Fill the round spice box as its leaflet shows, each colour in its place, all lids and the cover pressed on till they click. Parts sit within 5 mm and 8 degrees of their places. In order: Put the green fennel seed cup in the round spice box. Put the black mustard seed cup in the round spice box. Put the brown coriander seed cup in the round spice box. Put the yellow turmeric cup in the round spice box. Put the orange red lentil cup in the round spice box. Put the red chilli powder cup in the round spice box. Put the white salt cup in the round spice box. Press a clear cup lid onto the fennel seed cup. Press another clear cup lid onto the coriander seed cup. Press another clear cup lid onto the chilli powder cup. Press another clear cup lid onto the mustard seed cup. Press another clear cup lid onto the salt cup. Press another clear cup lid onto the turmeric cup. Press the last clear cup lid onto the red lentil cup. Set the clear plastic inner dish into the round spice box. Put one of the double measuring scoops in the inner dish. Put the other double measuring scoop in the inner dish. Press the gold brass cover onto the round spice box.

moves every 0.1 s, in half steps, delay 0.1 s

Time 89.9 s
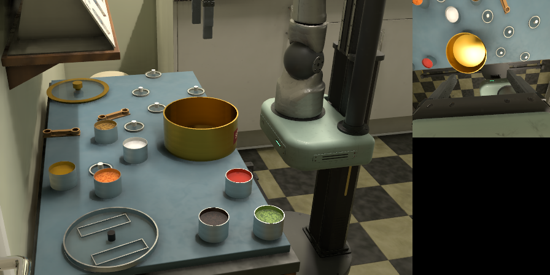C529 R503584537500600500480500598110e573528594

hold
B500504500
B500513500
B500526500
B500539499
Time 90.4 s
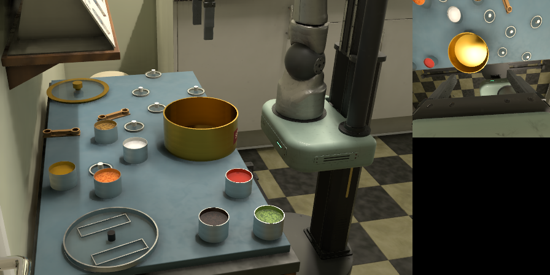C529 R504584532500600500480500598110e574528589

B500549499
B500556500
B500560500
B500560499
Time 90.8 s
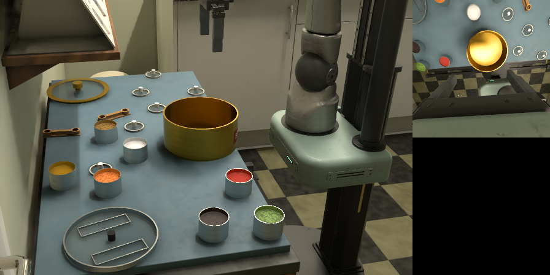C529 R509584508500600500480500598110e579528565

B500558499
B499553499
B499545499
B500535500
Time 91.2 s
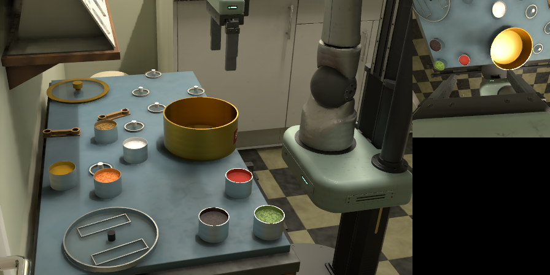C529 R514584485500600500480500598110e584528542

B500523500
B500510500
hold
hold
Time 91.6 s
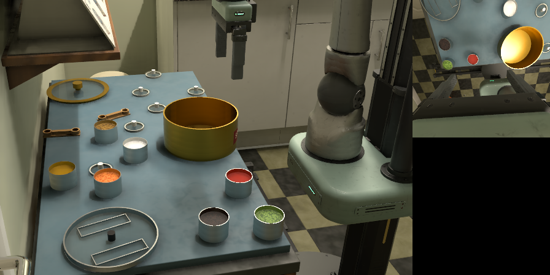C529 R515584479500600500480500598110e585528536

hold
hold
R506514487500500500460
R513530471500500500460
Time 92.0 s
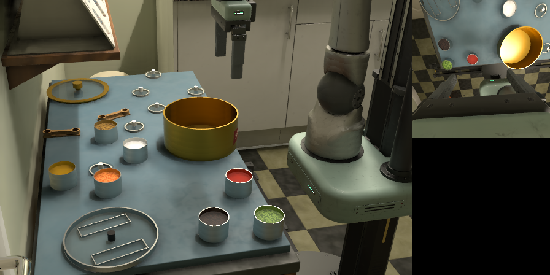C529 R515586478500600500480500598099e585528536

R517548455500500500460
R523562444500500500460
R526570438500500500460
R526570438500500500482
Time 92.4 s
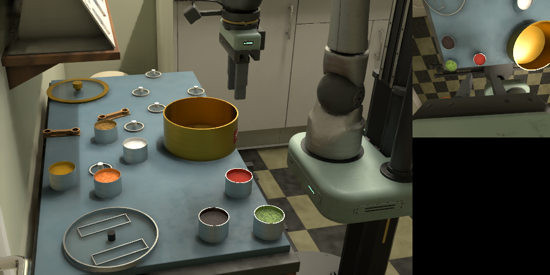C529 R520599466500600500480500598029e582529531

R526572438
R526572438
R526572438
R524570439
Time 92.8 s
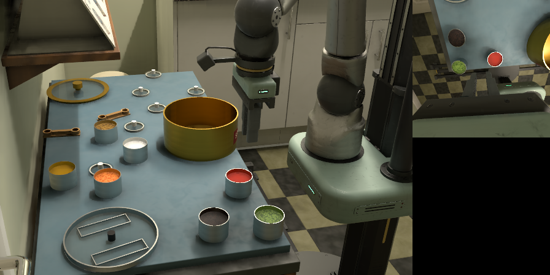C529 R526615452500600501480499598020e576531523

R523570442
R524568443
R521558453
R517546462
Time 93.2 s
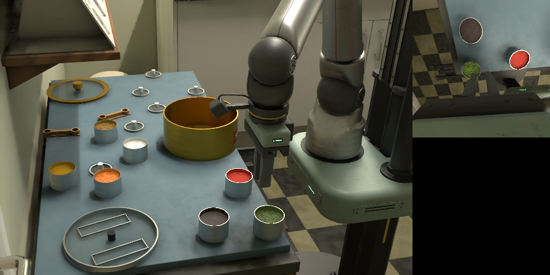C529 R531630440500600501480499598020e571534513

R512532474
R507522484
R503510493
R501502497
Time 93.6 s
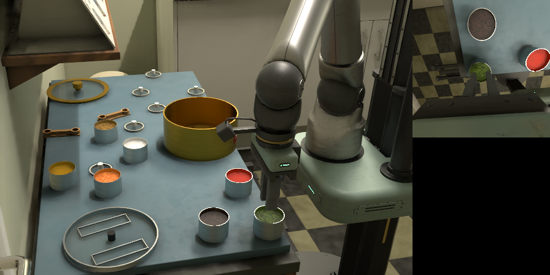C529 R533635436500600501480499598020e569536509

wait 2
R500500500
hold
R502506499
R502514499500498500500
R502520499
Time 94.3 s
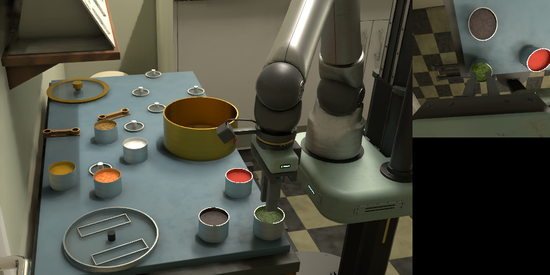C529 R533636436500600500480500598020e568536508

R503522501
R500520500
R500516500
R500512500
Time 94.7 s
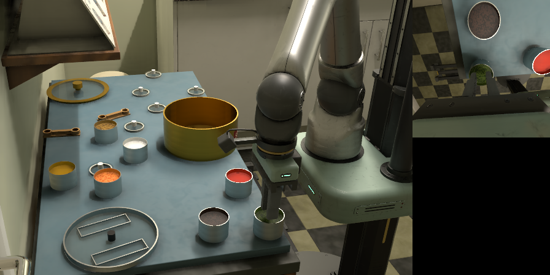C529 R533640436500600500479500598020e567537507

R500508500
R500504500498500501512
hold
hold
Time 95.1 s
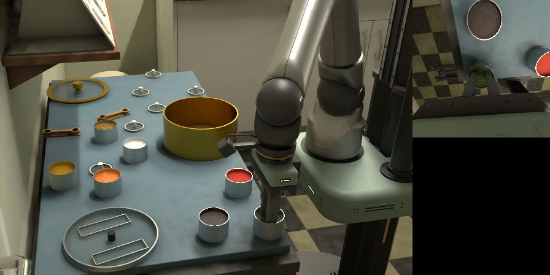C529 R534642436500600500479500598028e567537506

hold
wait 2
R493480511
R483460526
R472450551500494500500
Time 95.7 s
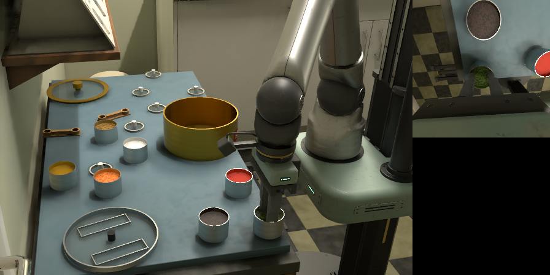C529 R532639438500600500479500598028e569536510

R461450572502490499500
R458452586500486500500
R457458588500484500500
R457462591500484500500
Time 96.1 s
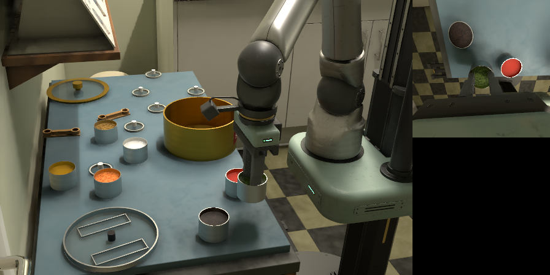C529 R524628454500600499471501596028e574531522

R455466592502482499500
R455470592502482499500
R453474593502482499500
R454476595501482502500
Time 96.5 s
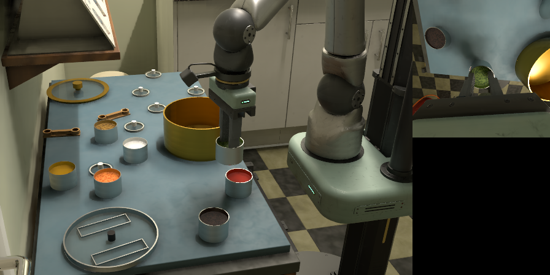C529 R514621475500600500458501591028e578529531

R454478595501484502500
R453482593500484500500
R452488591500486500500
R457496579502490499500
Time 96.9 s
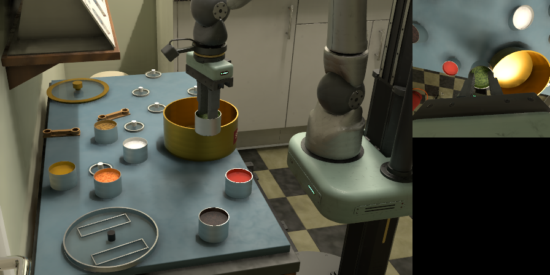C529 R503617496500600499447501584028e580529535

R464504564
R472510542501498502500
R483512526
R493508511
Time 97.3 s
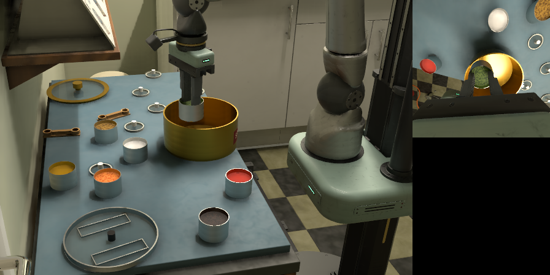C529 R496618508500600499443500582028e577529535

hold
hold
hold
R501512497
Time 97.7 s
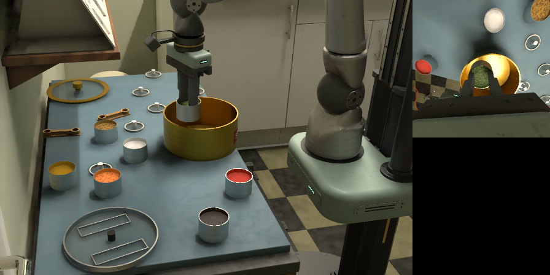C529 R495619509500600500443500582028e577529535

R501528497
R498536497
R499540498
R499540498
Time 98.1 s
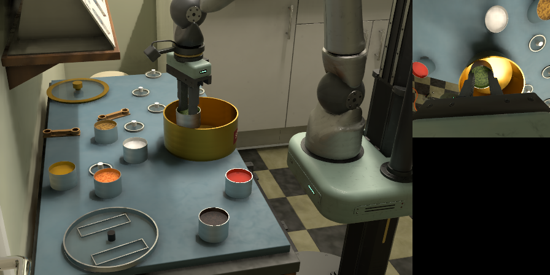C529 R495627509500600500443500582028e574530534

R500540500
R500540500
R500538500
R500534500
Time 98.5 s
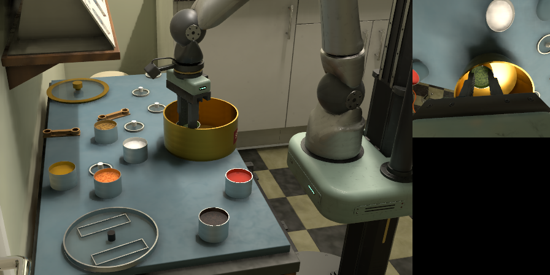C529 R495635509500600500443500583028e570531532

R500530500
R500522500
R500514500
R500508500
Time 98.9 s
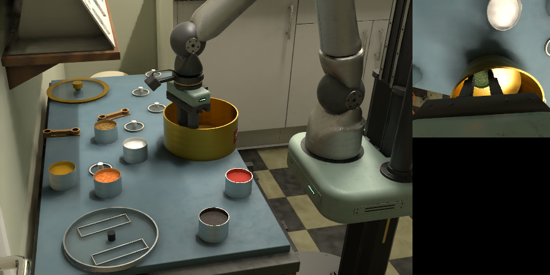C529 R495641509500600500443500583028e567532531

hold
R500502500500500500492
hold
hold
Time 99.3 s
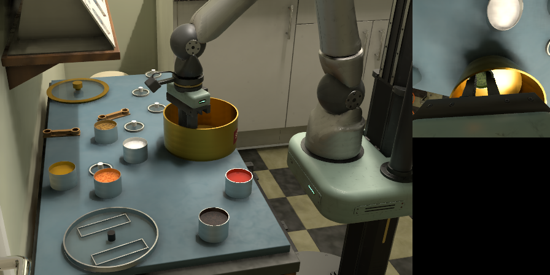C529 R495641509500600500443500583020e567532531

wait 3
R500478500
R502452499
R504432491
R506426478
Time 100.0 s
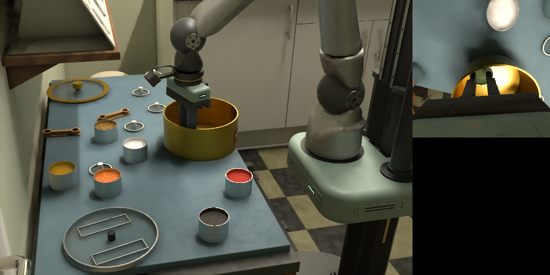C529 R496632508500600500443500582020e572530533

R509436453
R512454430
R515474412
R517492404
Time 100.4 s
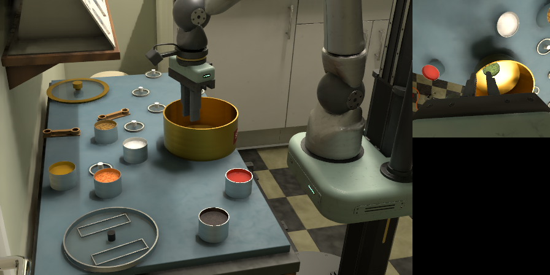C529 R498621496499600500443500582020e574530532

R518506401
R516514402
R516518402
R516522402
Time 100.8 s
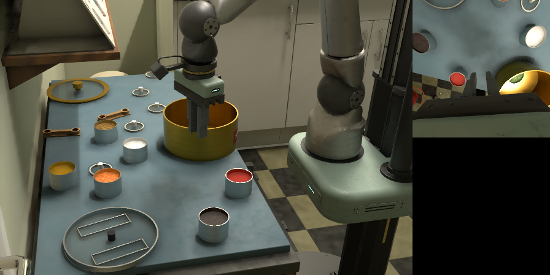C529 R502623474500600500444500583020e568532524

R515526405
R516528406e474522445
R515530407
R514530410
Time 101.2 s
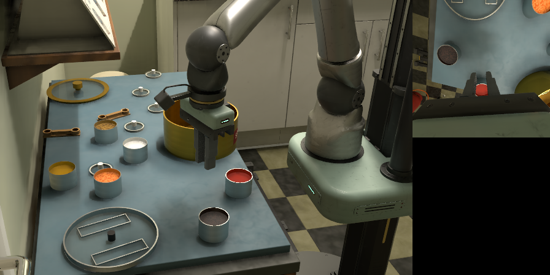C529 R505629453500600500443500583020e562537512

R510528424
R509522437
R506514455
R502510473
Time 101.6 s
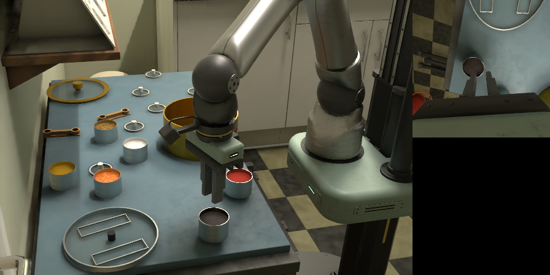C529 R508634436500600500444500583020e558542503

R502504487
hold
hold
hold
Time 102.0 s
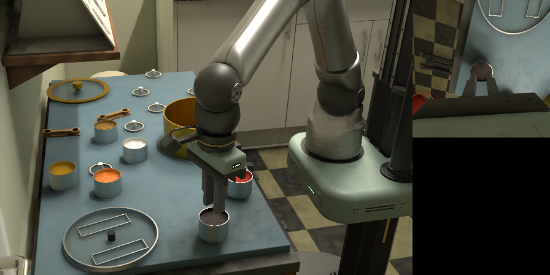C529 R508635434500600500443500582020e557543502

hold
hold
R498500501
hold
R498500501
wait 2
R501510502
R503520501
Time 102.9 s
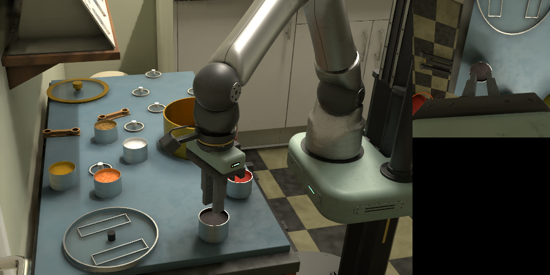C529 R508635434500600500443500582020e557543502

R502522499
R500522500
R500518500
R500514500
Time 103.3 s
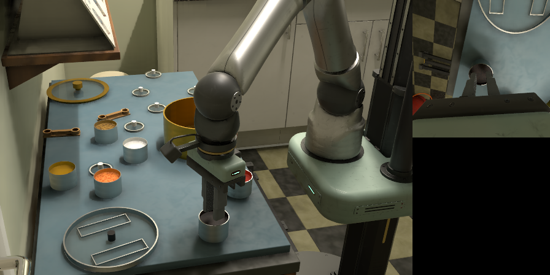C529 R508640434500600500443500582020e556544501

R500510500
R500506500500500500512
hold
R500500500
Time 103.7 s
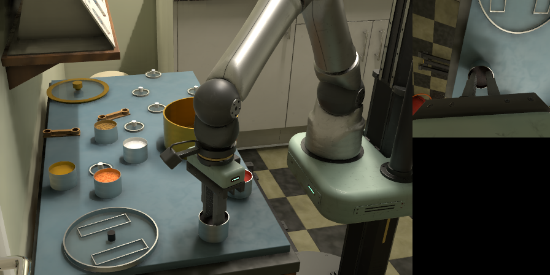C529 R508642434500600500443500582029e556544500

hold
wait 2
R499484514
R500468531
R502456555
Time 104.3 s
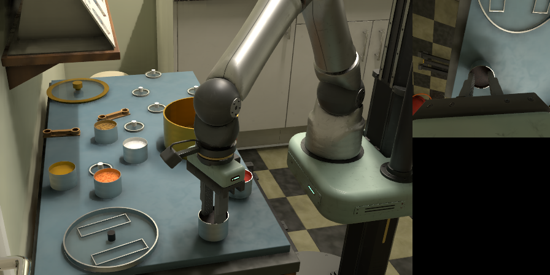C529 R508640436500600500443500582029e558542503

R503450575
R502450590
R502454590
R503460591
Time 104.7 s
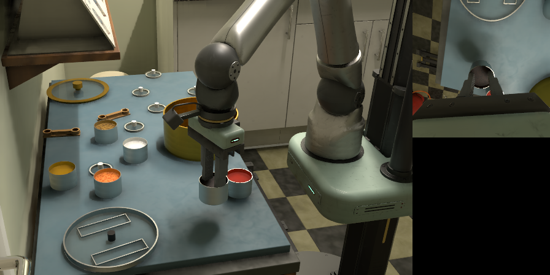C529 R508629453499600499443500582028e566534517

R505464595
R504468596
R504470596
R503474598
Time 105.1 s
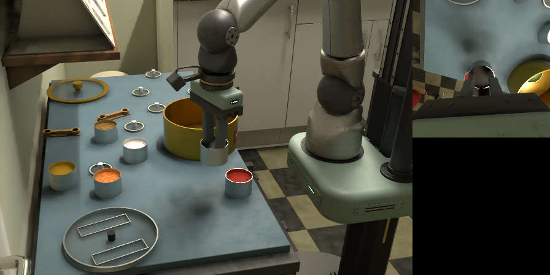C529 R509621475499600499443500582028e576530530

R504476600
R503480598
R503484598
R504488600
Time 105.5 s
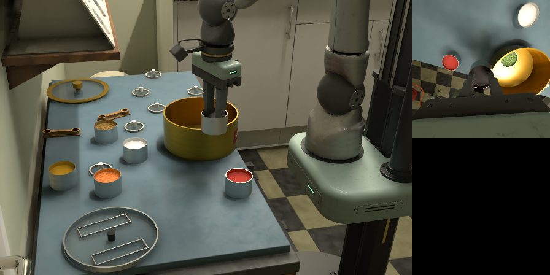C529 R510617497500600499443500582028e587528538

R502492601
R501496599
R499502596
R500508582
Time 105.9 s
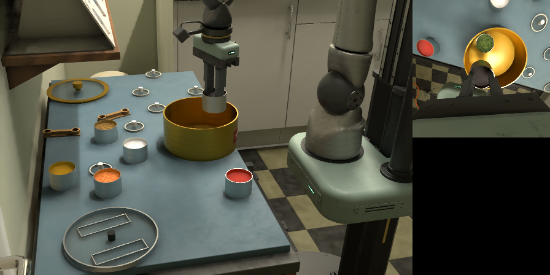C529 R510615519500600499443500582028e594528543

R497512565
R497514546
R499512526
R500506512
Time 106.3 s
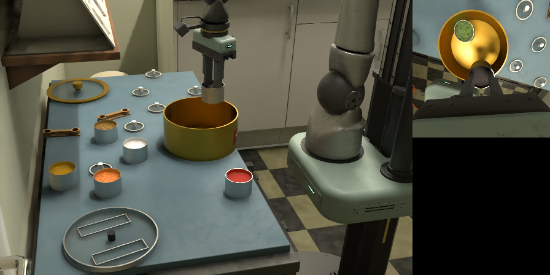C529 R510618533500600499443500582028e594528544

hold
hold
hold
hold
R500512500
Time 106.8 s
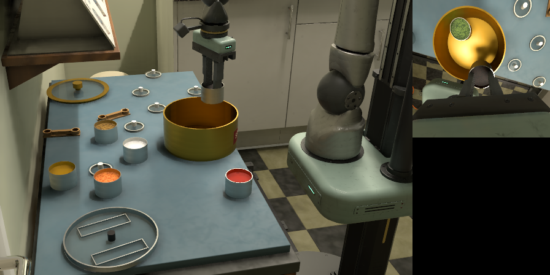C529 R510619533500600500444500583028e594528544

R500528500
R501536502
R501538502
R503540501
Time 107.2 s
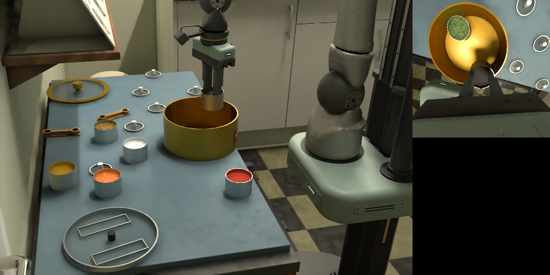C529 R510625533500600500443500582028e591528543

R500540500
R500538500
R500538500
R501536502
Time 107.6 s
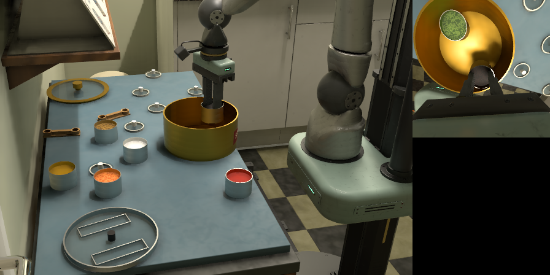C529 R510634533500600500444500583028e586528541

R500530500
R500522500
R500514500
hold
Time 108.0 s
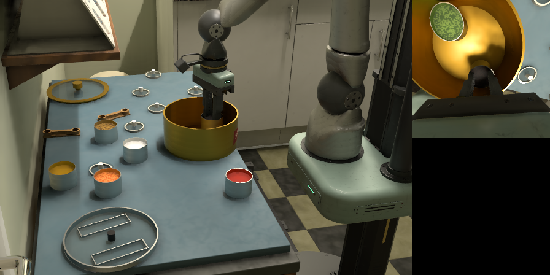C529 R510640534500600500443500582028e583529540

R500502500
R500502500
R500502500500500500492
hold
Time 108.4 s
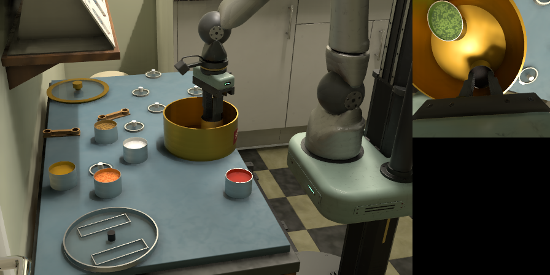C529 R510641534500600500443500582020e583529540

hold
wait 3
R495480499
R485460498500502500500
R462446495498506504500
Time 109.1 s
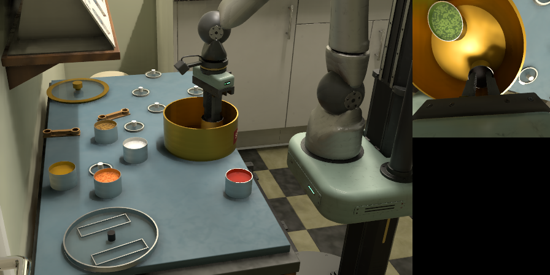C529 R509638533500600500444500583020e584528540

R437442491495512508500
R418450491491518512500
R405462489491520517500
R400478488491522520500
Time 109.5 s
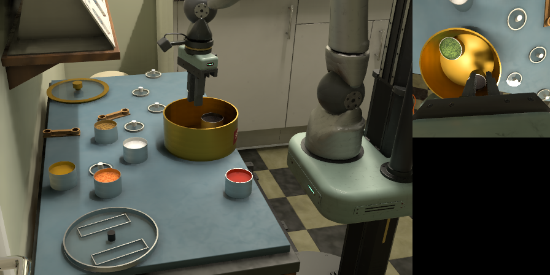C529 R494626532492600495453500588020e579529539

R397492487491524520500
R395506488493524520500
R397518487493522520500
R402526488494520517500
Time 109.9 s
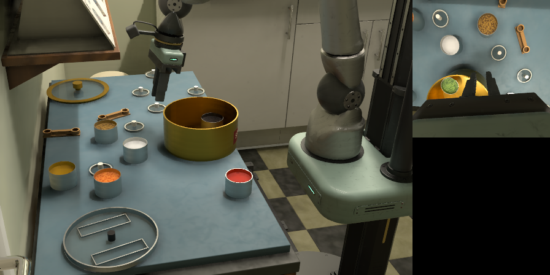C529 R471625529477597493469500595020e565532535

R408532490496516516500e434524472
R424534490497510511500
R441530491
R459524497
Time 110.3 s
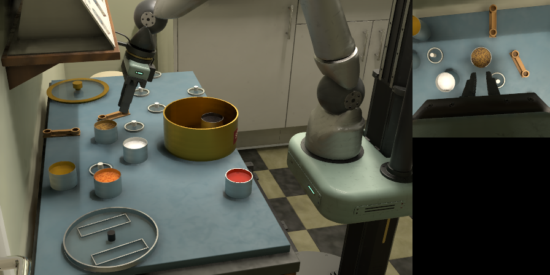C529 R452632526468594493479500598020e551538529

R475516497
R489508497
R497504499501500502500
hold
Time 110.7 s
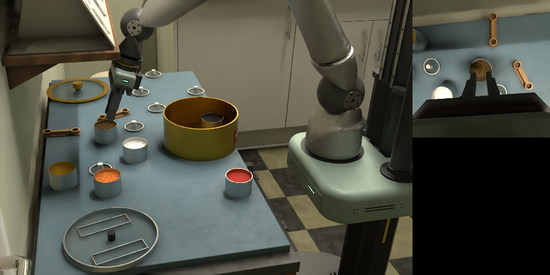C529 R447635526467594493479500598020e547539529

hold
R497508499
R493516497
R492518498
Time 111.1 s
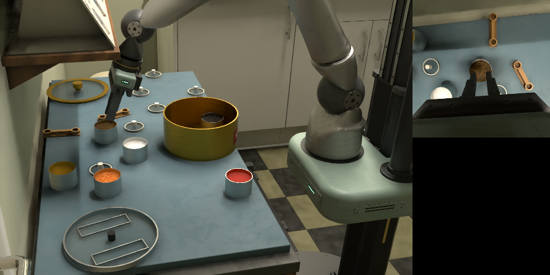C529 R447636526467594493479500598020e546540528

R492516498
R492516498
R495516499
R496510500
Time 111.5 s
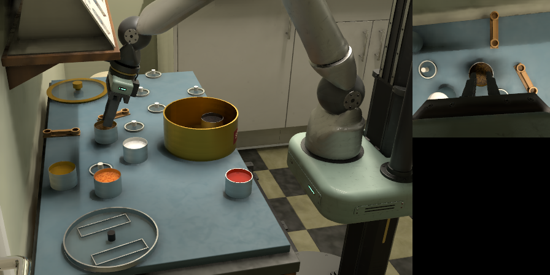C529 R445640525467594493479500598020e544542528

R497504499500500500512
hold
hold
hold
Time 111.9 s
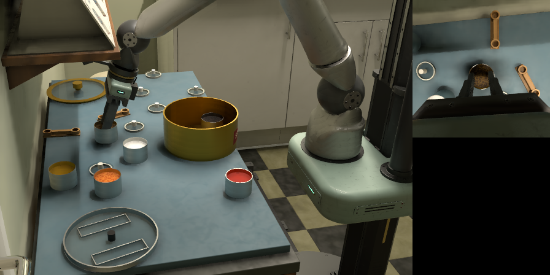C529 R444641525467594493479500598029e543542528

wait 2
R506482499
R517462497
R536442495
R553434492
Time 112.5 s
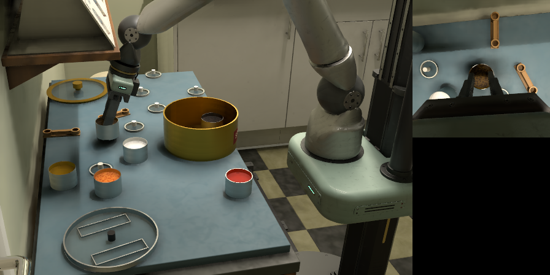C529 R447636525467594493479500598029e550538529

R567432491
R575440493
R579446495
R583454495
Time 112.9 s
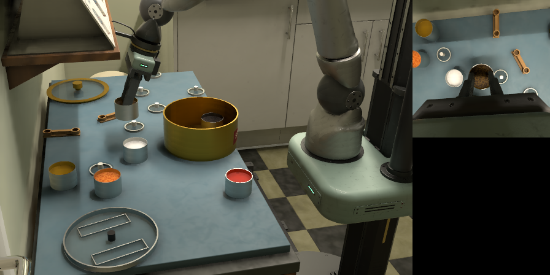C529 R463621523466594493479500598029e568531533

R585464494
R585476494
R574494495
R559508497
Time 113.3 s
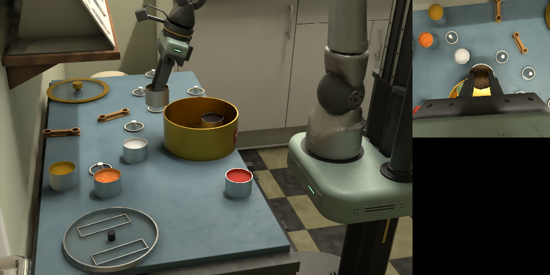C529 R481614522466594493479500598029e586528541

R537516496
R521516497
hold
hold
